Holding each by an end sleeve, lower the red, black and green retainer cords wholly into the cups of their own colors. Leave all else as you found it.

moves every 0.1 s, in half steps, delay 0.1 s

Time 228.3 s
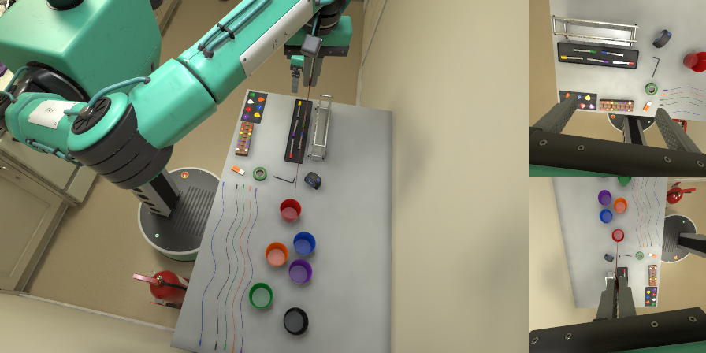C563 R524617359502600496400502507004e453582302 L529693441500600500472500404110e492641526

hold
hold
hold
hold
hold
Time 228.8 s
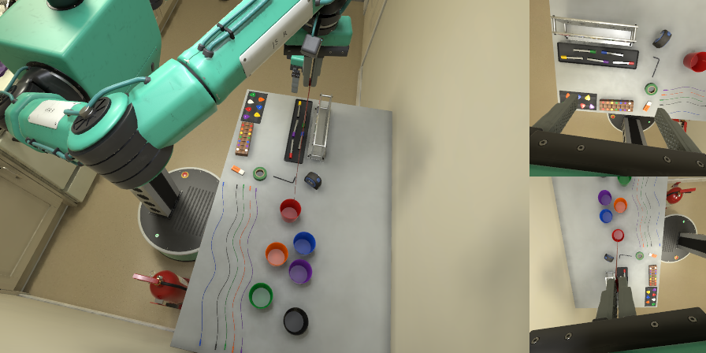C563 R524617359502600496400502507004e453582302 L529693441500600500472500404110e492641526

hold
hold
hold
hold
hold
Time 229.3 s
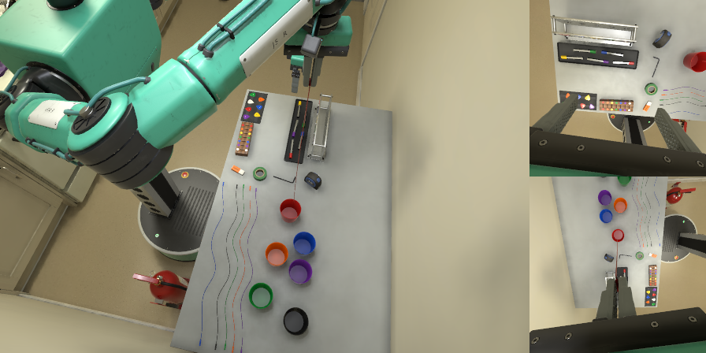C563 R524617359502600496400502507004e453582302 L529693441500600500472500404110e492641526

hold
hold
hold
hold
hold
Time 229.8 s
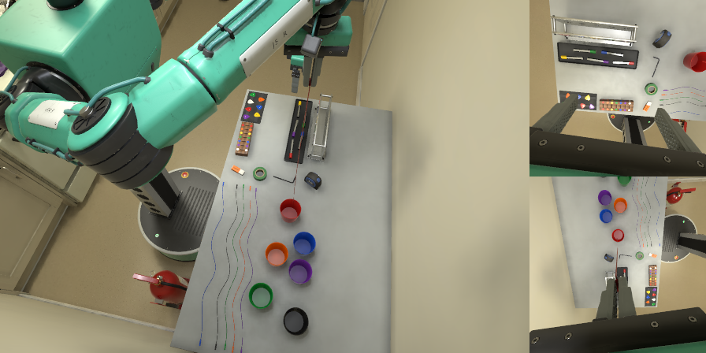C563 R524617359502600496400502507004e453582302 L529693441500600500472500404110e492641526

hold
hold
hold
hold
hold
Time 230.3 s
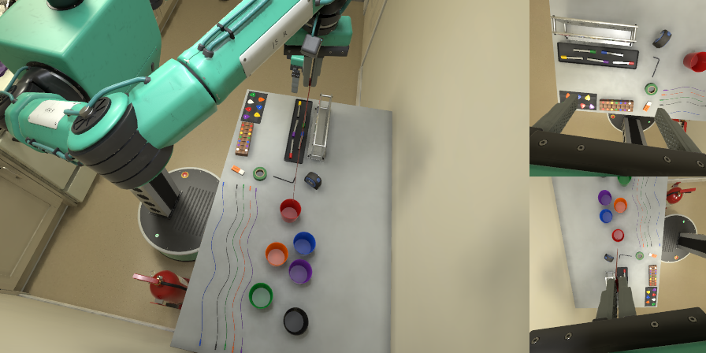C563 R524617359502600496400502507004e453582302 L529693441500600500472500404110e492641526

hold
hold
hold
hold
hold
